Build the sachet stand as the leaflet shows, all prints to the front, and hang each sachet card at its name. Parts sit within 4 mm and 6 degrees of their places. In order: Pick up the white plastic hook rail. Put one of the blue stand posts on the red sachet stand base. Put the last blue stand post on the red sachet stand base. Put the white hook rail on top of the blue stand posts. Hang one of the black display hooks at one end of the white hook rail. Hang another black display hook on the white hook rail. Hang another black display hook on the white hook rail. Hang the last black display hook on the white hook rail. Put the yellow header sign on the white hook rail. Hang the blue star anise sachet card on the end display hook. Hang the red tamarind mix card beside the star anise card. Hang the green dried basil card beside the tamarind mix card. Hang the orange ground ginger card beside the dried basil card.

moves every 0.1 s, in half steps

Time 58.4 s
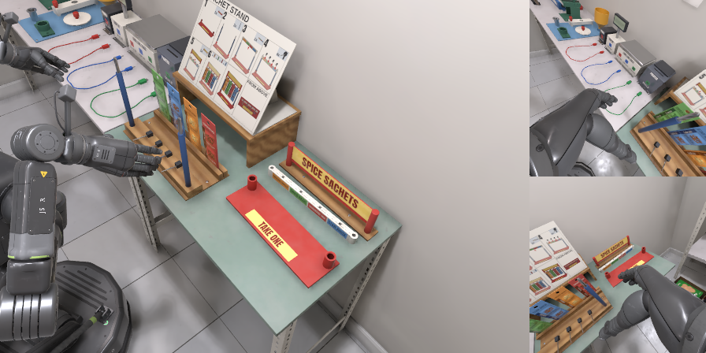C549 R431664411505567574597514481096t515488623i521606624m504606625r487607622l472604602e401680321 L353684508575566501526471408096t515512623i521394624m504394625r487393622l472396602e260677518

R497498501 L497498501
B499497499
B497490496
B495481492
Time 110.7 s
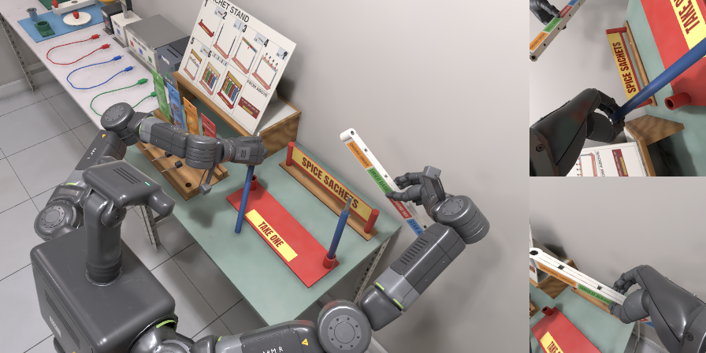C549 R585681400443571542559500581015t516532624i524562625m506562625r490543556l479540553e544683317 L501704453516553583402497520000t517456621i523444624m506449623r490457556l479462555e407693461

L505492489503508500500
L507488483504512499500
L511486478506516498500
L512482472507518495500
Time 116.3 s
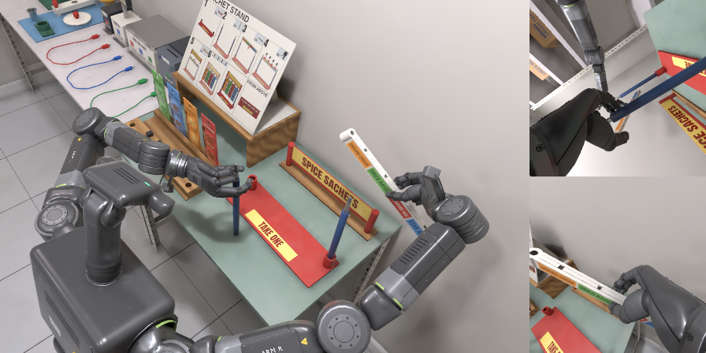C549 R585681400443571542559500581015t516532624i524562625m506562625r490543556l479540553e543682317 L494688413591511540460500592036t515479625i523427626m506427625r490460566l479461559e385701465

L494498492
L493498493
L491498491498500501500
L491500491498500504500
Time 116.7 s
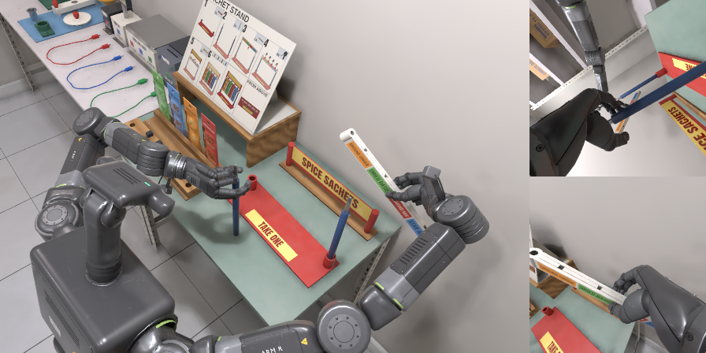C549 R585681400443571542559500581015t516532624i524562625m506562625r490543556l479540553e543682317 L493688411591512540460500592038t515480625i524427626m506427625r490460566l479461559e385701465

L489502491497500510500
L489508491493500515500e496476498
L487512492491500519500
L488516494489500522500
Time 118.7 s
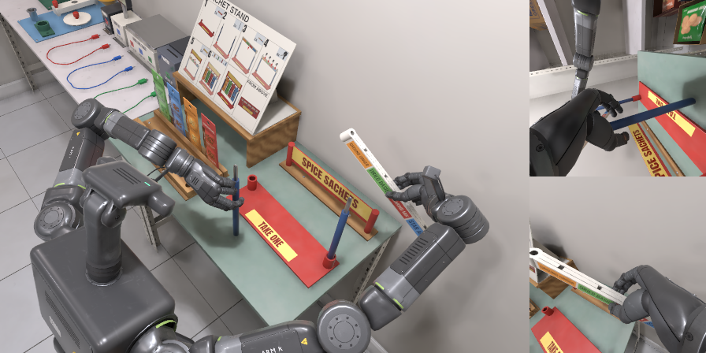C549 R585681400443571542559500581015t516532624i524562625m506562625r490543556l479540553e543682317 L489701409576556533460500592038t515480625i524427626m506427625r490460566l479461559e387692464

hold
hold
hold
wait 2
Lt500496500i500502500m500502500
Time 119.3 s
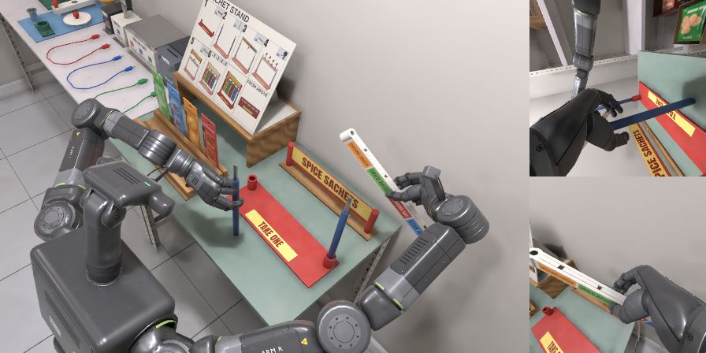C549 R585681400443571542559500581015t516532624i524562625m506562625r490543556l479540553e543682317 L489701409576556533460500592038t515480625i524427626m506427625r490460566l479461559e387692464

Lt500493500i500506500m500505500
Lm500505500
Lt500494500i500506500m500505500
Lt500495500i500506500m500505500
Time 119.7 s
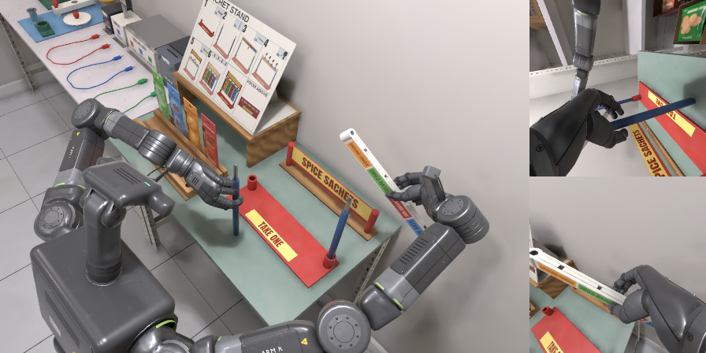C549 R585681400443571542559500581015t516532624i524562625m506562625r490543556l479540553e543682317 L489701409576556533460500592025t515473625i524433626m506432625r490460566l479461559e387692464

Lt500495500i500506500m500505500
Lt500495500i500506500m500505500
Lt500495500i500506500m500505500
Lt500499500i500501500m500505500
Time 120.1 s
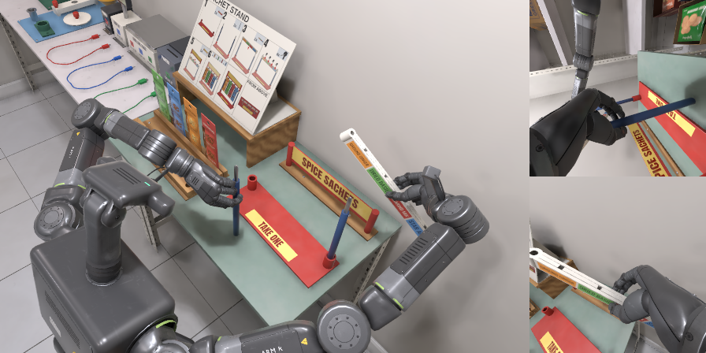C549 R585681400443571542559500581015t516532624i524562625m506562625r490543556l479540553e543682317 L489701409576556533460500592015t515468625i524439626m506438626r490460566l479461559e387692464

Lm500505500
Lt500492498i499505499m500502499
Lt501486496i499508498m500503498r500500498l500500498
Lt502481494i498509497m500505497r500500497
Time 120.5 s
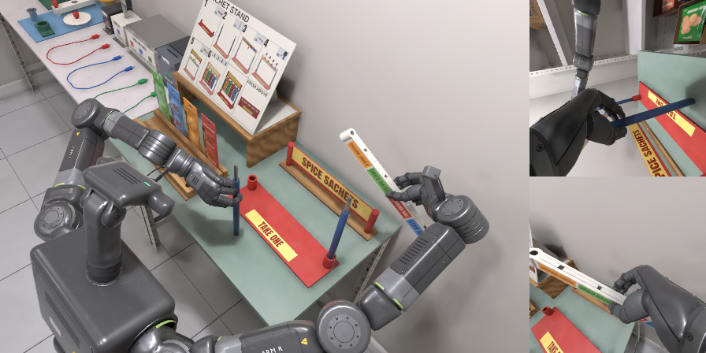C549 R585681400443571542559500581015t516532624i524562625m506562625r490543556l479540553e543682317 L489701409576556533460500592013t515468625i524440626m506439626r490460566l479461559e387692464

Li498509497m500506497r500500497l500500497
Lm500507497r500500497
Lt501484495r500500497l501499498
Lr500500497l501499498
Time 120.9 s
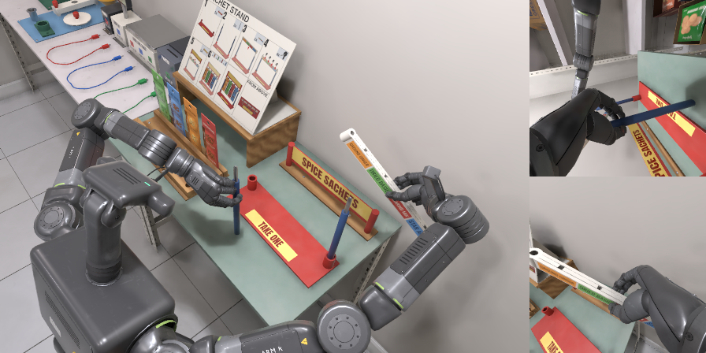C549 R585681400443571542559500581015t516532624i524562625m506562625r490543556l479540553e543682317 L489701409576556533460500592012t515467625i524440626m507439626r490460562l479460556e387692464

hold
Lt502484495r500500497l500500498
hold
Lr500499497l500500498
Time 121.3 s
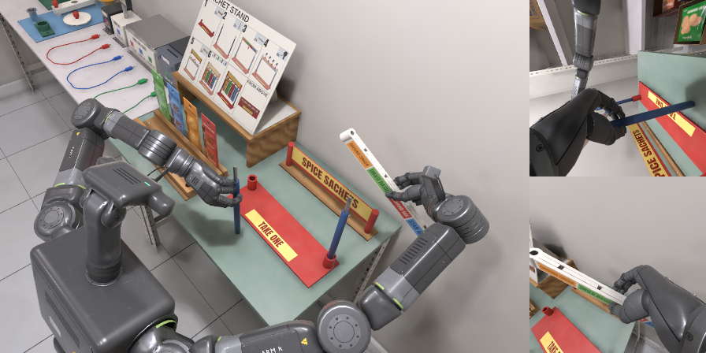C549 R585681400443571542559500581015t516532624i524562625m506562625r490543556l479540553e543682317 L489701409576556533460500592012t515467625i524440626m507439626r491460558l479460553e387692464

hold
hold
Lr499499499l500499499
hold
hold
Lr500499500l501501501
hold
hold
Ll501501501
hold
Ll501501501
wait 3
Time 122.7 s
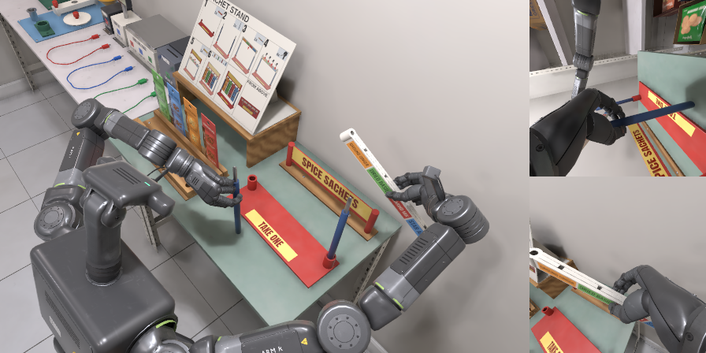C549 R585681400443571542559500581015t516532624i524562625m506562625r490543556l479540553e543682317 L489701409576556533460500592012t515467625i524440626m507439626r490458557l479461553e387692464

L499478498
L498456501
L501428509500498500500
L504416527500496500500
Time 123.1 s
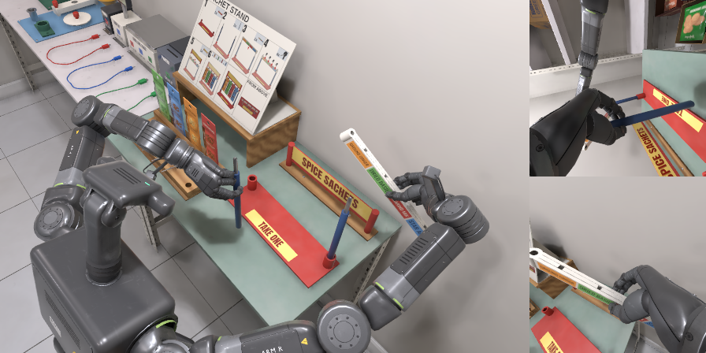C549 R585681400443571542559500581015t516532624i524562625m506562625r490543556l479540553e543682317 L489694409576556533460500592012t515467625i524440626m507439626r490458557l479461553e388689463

L516428565497490500500e495480496
L525450602497484500500
L531468630497482500500
L528472634497482500500
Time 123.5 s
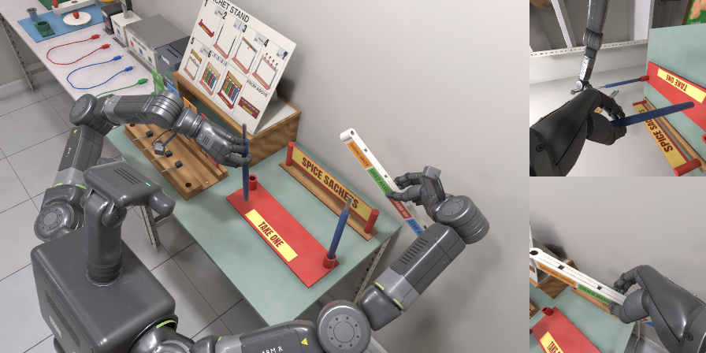C549 R585681400443571542559500581015t516532624i524562625m506562625r490543556l479540553e544683317 L494682430572557539451502587012t515467625i524440626m507439626r490458557l479461553e387687463

L524476625496484501500
L520480608497484502500e507500500
L514498576
L507512544500492500500
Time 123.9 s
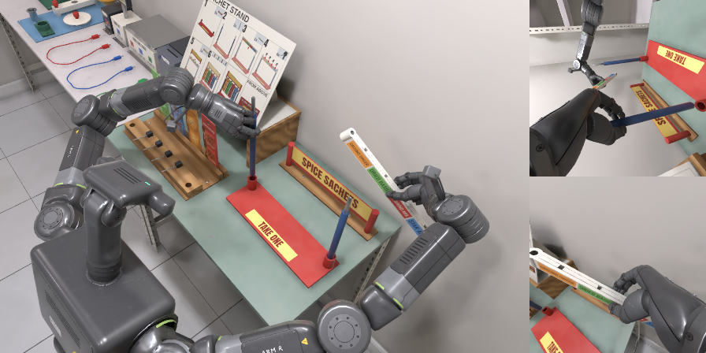C549 R585681400443571542559500581015t516532624i524562625m506562625r490543556l479540553e543682317 L498681449568559544444503583012t515467625i524440626m507439626r490458557l479461553e388688463

L500516517
L499506506
hold
hold
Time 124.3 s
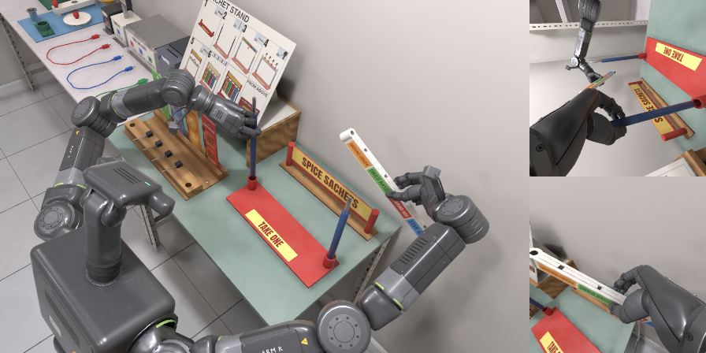C549 R585681400443571542559500581015t516532624i524562625m506562625r490543556l479540553e544682317 L499683451567559545443503582012t515467625i524440626m507439626r490458557l479461553e387690463

hold
L499506498
L499516498501502502500
L497520500
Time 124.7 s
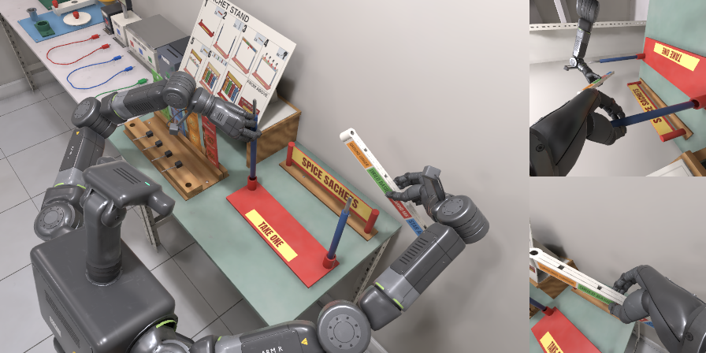C549 R585681400443571542559500581015t516532624i524562625m506562625r490543556l479540553e543682317 L499684451567559545443503582012t515467625i524440626m507439626r490458557l479461553e387690463

L497516500
L497514500
L497514500
L497508500
